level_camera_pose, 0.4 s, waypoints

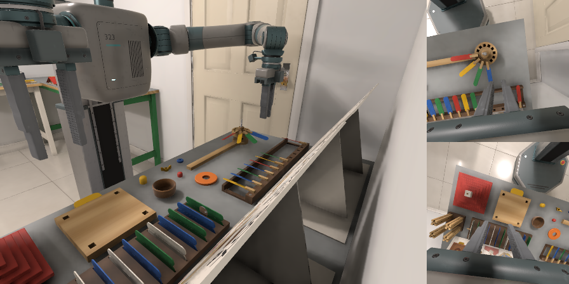R -237 143 325, 0 100 0, 49 0 87, 50. L 198 229 819, -1 100 1, 64 0 77, 20. Base. Camera 356, 1 39 92, 100 -2 0
R441536331500600500549500587050 L550557455499600501564500577020 B500500500

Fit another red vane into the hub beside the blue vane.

L585569447500600500563500578020
